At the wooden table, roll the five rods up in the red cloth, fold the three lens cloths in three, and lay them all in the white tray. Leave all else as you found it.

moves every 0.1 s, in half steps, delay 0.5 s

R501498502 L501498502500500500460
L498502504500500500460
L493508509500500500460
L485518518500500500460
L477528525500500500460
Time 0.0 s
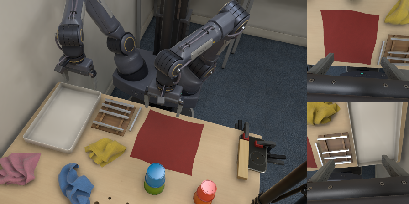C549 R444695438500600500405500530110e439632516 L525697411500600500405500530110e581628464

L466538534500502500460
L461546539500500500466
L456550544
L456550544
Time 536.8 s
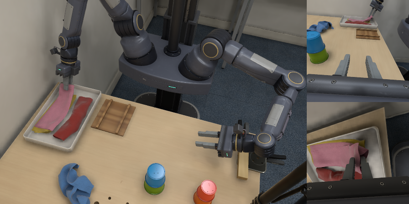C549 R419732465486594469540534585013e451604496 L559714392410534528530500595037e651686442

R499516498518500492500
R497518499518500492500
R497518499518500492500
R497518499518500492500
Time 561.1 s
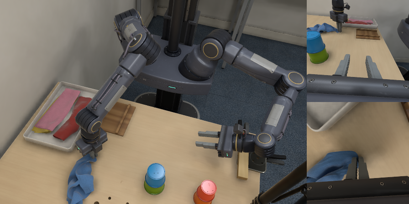C549 R459746387497600496571505570002e505650442 L559714392410534528530500595037e652686442

R498494501
R500488500
R500482500
R500476500
R497472499498498501500
R498466497
R498460497497496499500
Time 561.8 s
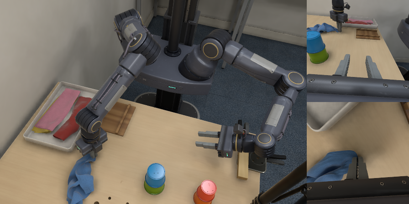C549 R459745387497600497571505570002e505649442 L559714392410534528530500595037e652686442

R497456495497494499500
R499450494497492499500
R499446491496490498500
R499442491496490498500
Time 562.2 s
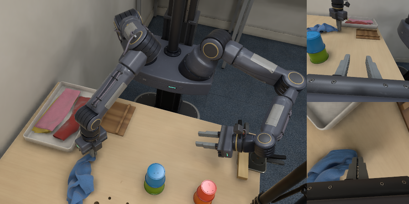C549 R459739386496600496571506571002e506646444 L559714392410534528530500595037e652686442

R499438491495492499500e498476513
R501436495496492500500e501476513
R502432496495490499500e497472515
R504434500496490498500
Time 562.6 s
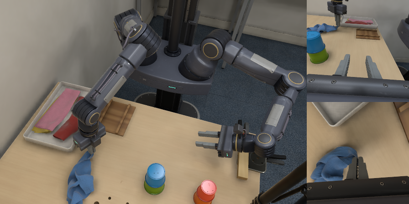C549 R459730385497600493567507574002e505640446 L559714392410534528530500595037e652686442

R505434501496492498500
R509436504497492499500
R511436507496490500500
R513436511495490499500
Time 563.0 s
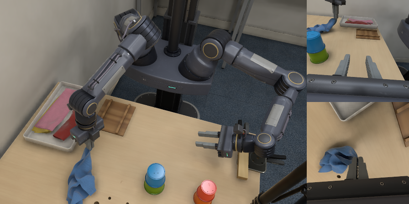C549 R459718383498600491563508578002e504634449 L559714392410534528530500595037e652686442

R513436511496492498500
R513436511496492498500
R513436511496490498500e507476524
R514436512496490498500e507476524
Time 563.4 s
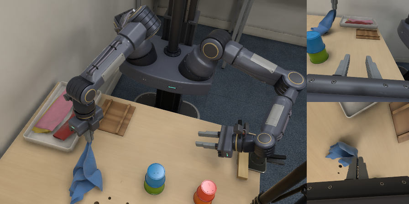C549 R461705383500599488557510581002e504627454 L559714392410534528530500595037e652686442

R516436511496492500500
R516436511496492500500
R518438515496490498500
R521440516496490498500
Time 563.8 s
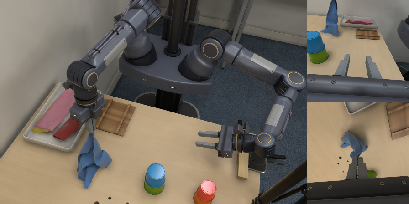C549 R464692385502599484552512584002e505621460 L559714392410534528530500595037e652686442

R525442518496492498500
R530444520495492499500
R534448522495490499500
R535450524496490500500
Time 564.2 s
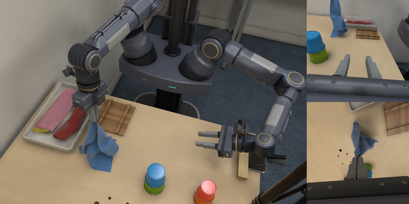C549 R468677387504598481546515588002e505615466 L559714392410534528530500595037e652686442

R536454525497492499500e515486530
R539454526496492498500
R540458525496492498500
R540464525497494499500
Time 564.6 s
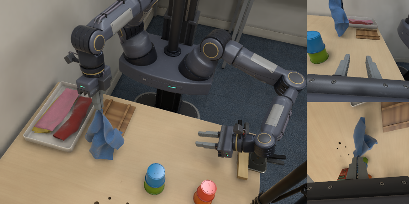C549 R473667390506597479541517589002e506609473 L559714392410534528530500595037e652686442

R541474527497496499500
R541480527499496498500
R539490526
R535496524
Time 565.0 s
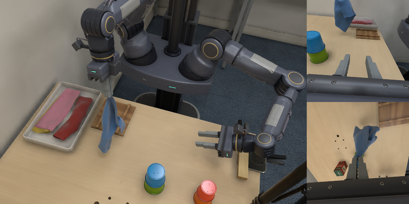C549 R481657395509597476536519591002e509606481 L559714392410534528530500595037e651686442

R532500523
R528502521
R523506519
R519506517
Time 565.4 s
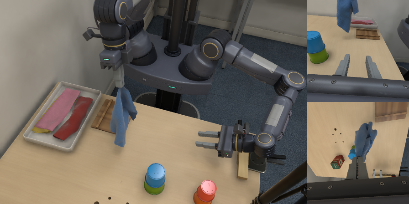C549 R490652400510596475533520592002e512603488 L559714392410534528530500595037e651686442

R515506514
R513504511
R510504508
R506502506
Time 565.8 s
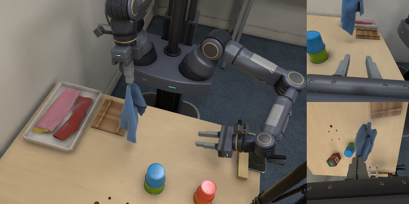C549 R497652404510596476533520592002e516603493 L559714392410534528530500595037e651686442

hold
hold
R499498503
hold
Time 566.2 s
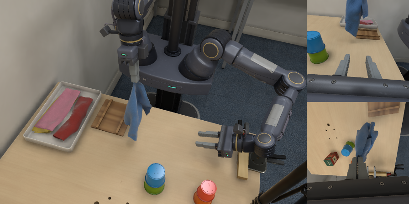C549 R500654406510596476533520592002e517603495 L559714392410534528530500595037e651686442

R499498503498500501500
hold
hold
hold
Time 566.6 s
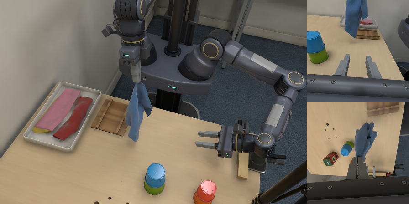C549 R501654406510596476533520592002e517603496 L559714392410534528530500595037e651686442

hold
hold
hold
hold
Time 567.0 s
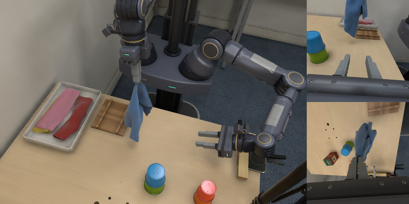C549 R501654406510596475533521592002e518603496 L559714392410534528530500595037e651686442

hold
hold
hold
hold
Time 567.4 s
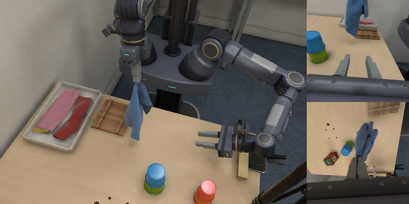C549 R501654406510596475533521592002e518603496 L559714392410534528530500595037e651686442

hold
hold
hold
hold
